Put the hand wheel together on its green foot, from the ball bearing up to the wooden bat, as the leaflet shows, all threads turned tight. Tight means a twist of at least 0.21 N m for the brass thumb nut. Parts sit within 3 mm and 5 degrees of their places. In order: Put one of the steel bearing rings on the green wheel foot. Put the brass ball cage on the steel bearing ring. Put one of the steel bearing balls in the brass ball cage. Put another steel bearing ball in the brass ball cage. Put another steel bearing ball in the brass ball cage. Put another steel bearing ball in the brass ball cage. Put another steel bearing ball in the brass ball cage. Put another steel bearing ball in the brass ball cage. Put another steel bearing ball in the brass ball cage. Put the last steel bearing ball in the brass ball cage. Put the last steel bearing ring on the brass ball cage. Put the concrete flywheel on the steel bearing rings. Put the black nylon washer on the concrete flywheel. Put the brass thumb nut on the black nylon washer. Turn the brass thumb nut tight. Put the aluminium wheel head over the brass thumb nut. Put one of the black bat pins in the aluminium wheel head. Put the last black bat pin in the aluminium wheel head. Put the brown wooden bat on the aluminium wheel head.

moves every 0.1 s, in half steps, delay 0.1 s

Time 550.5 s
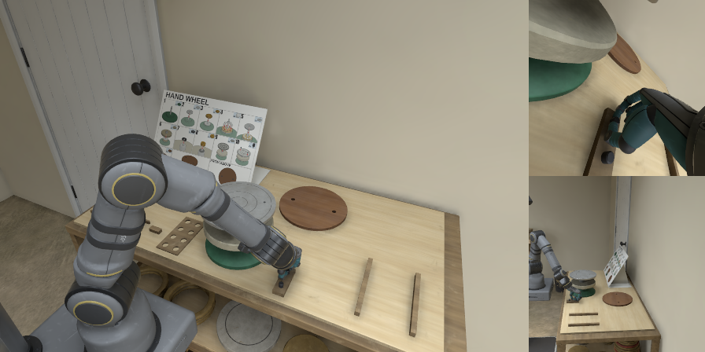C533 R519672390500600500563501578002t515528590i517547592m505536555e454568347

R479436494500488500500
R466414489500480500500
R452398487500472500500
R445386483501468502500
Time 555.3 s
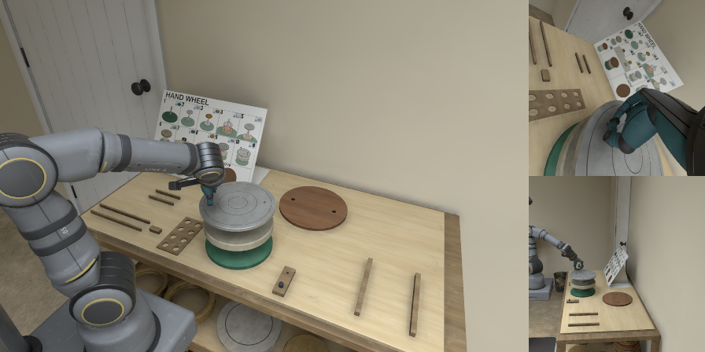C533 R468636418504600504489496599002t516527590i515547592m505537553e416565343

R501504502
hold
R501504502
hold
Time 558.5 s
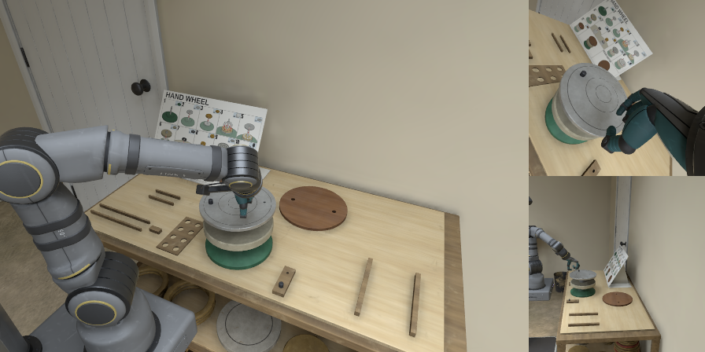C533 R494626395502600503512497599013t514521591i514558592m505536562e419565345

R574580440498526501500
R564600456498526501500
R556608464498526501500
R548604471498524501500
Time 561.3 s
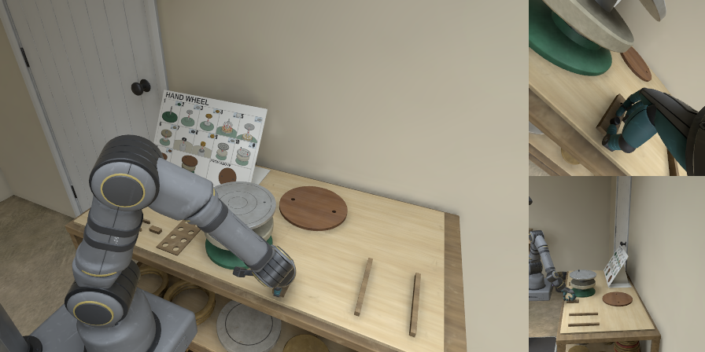C533 R514672380500600500541500591009t514524591i514555592m505536562e454568346

Ri500495500
Rt500501500i501495500
Rt500502500i501495500
Rt500503500i500495500
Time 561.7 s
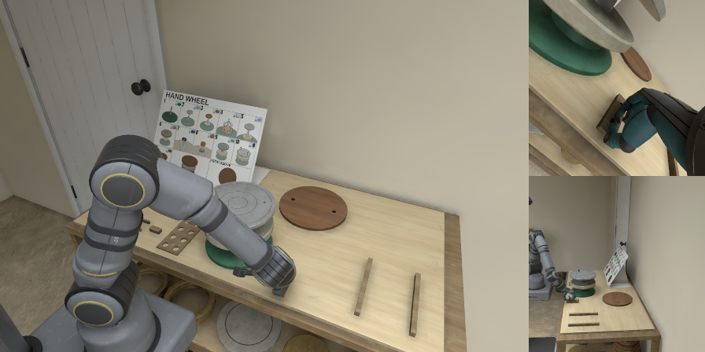C533 R514672380500600500541500591004t514526591i515550592m505536562e454568346

Rt500499499i500499499
Rt501502498i501497498m500500499
Rt501505497i501495497m500500497
Rt501506497i501494497
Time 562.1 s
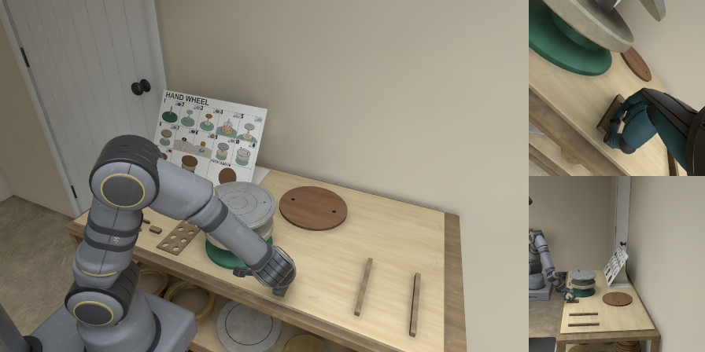C533 R514672380500600500541500591003t515527590i516548592m505536561e454568346

Rt501507498i501493497m500500497
Rm500500497
hold
Rt500506497i501493496m500500497
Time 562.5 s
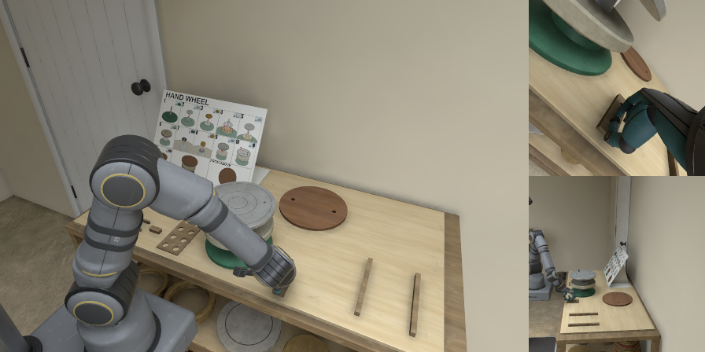C533 R514672380500600500541500591002t515528590i516548592m505537557e454568346

hold
hold
R500490500m500500498
R500478500
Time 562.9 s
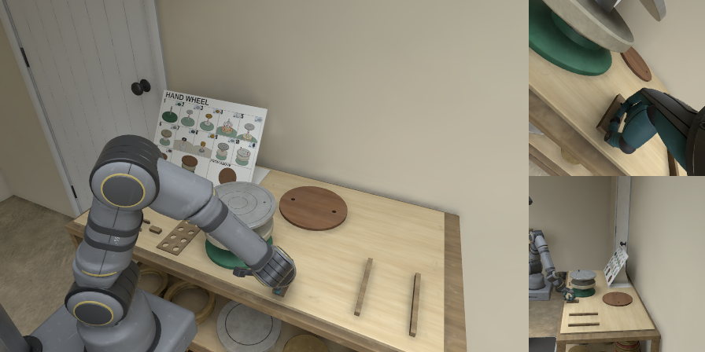C533 R514672380500600500541500591002t515528590i515548592m505537555e454568346

R500466500
R501460502m500501499
R501452502
R501448502
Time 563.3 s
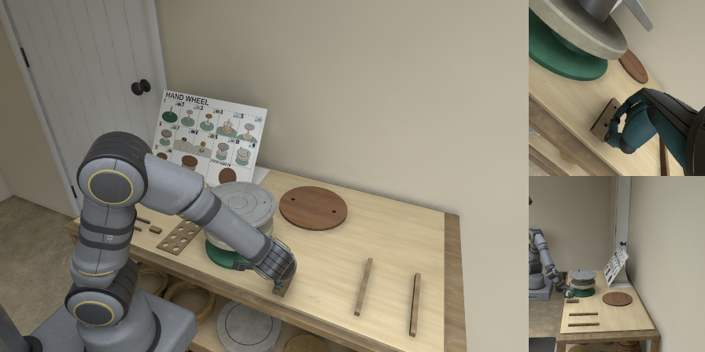C533 R514666380500600500541500591002t514528590i515547592m505537553e450567346

R500460500
hold
hold
R502498501
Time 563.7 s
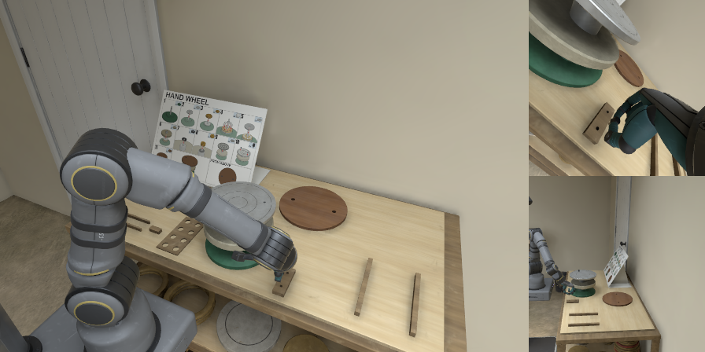C533 R514660380500600500541500591002t514528590i515547592m505538553e445565346

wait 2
B500499500
B500492500
B500480500
B500465500
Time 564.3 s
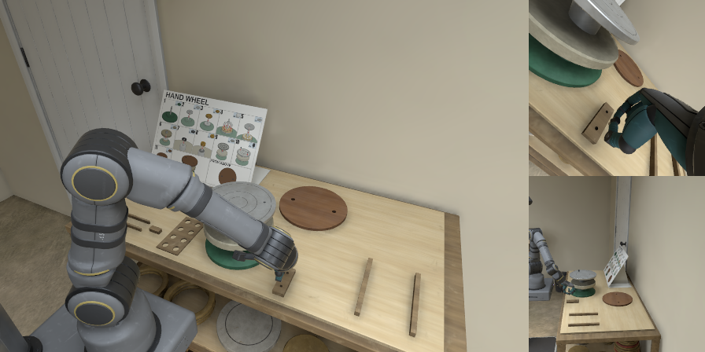C533 R515660380501600500541500591002t514528590i515547592m505538553e446565345

B500453500
B500443500
B501439500
B501438500
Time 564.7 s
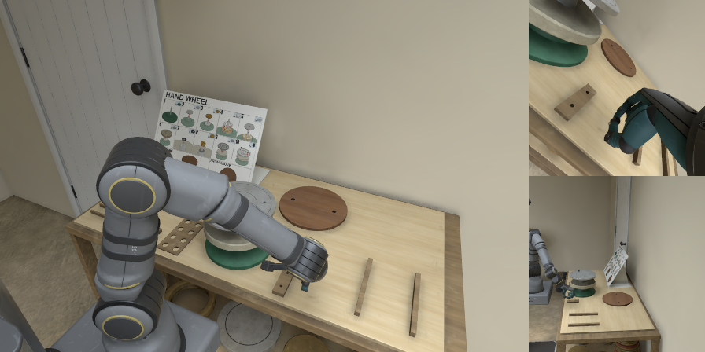C533 R531660372501600500541500591002t514528590i515547592m505538553e462565338

B500442500
B500449501
B500460501
B500473500
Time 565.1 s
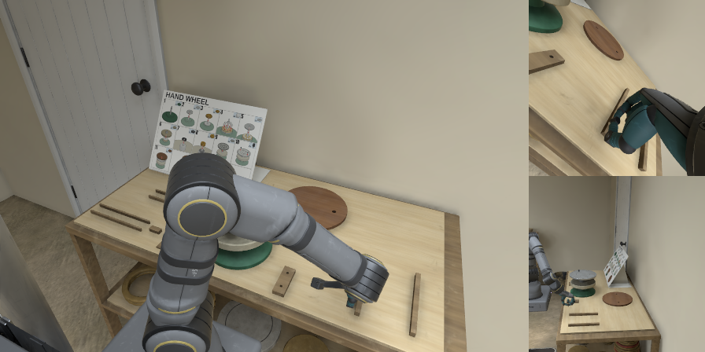C533 R554660363500600500541500591002t514528590i515547592m505538553e484565328

B500488500
hold
hold
hold
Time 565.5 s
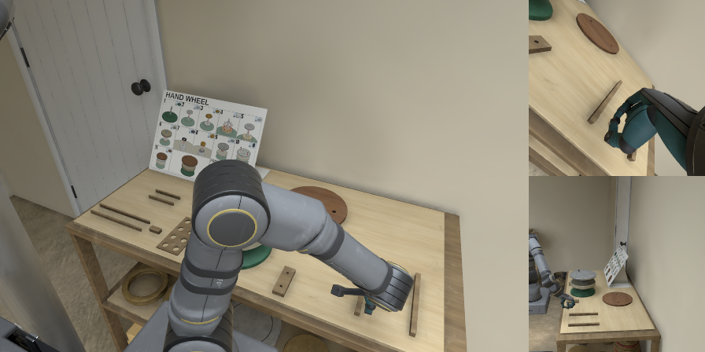C533 R560660360500600500541500591002t514528590i515547592m505538553e491565326

hold
hold
hold
R501496502
R501482502e500482500
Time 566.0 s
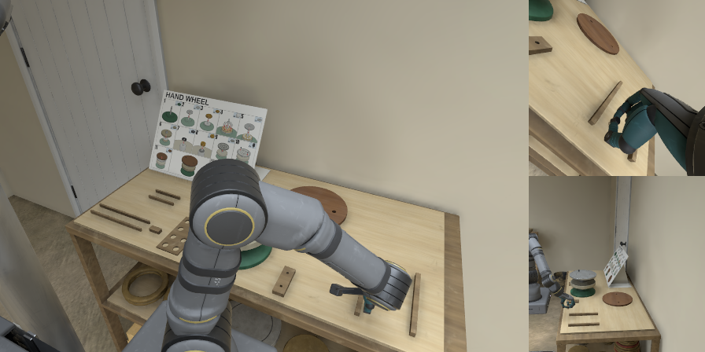C533 R560660360500600500541500591002t514528590i515547592m505538553e491565326

R500462500e500464500
R500446500e498448501
R500440500e496446499
R501442502e496448499
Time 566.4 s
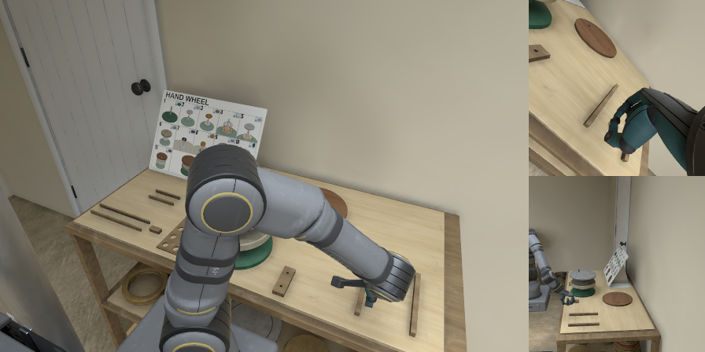C533 R560653360500600500541500591002t514528590i515547592m505538553e490560326

R502450501e502450499
R502468501e509460502
hold
hold
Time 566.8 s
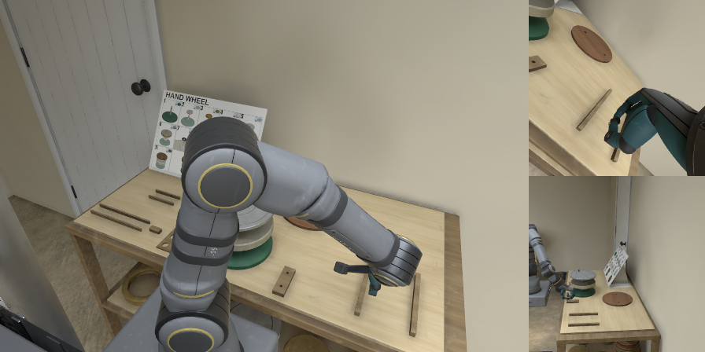C533 R560645360500600500541500591002t514528590i515547592m505538553e490552326

hold
Rt501506498i502492495
hold
hold
R493496511500504500500
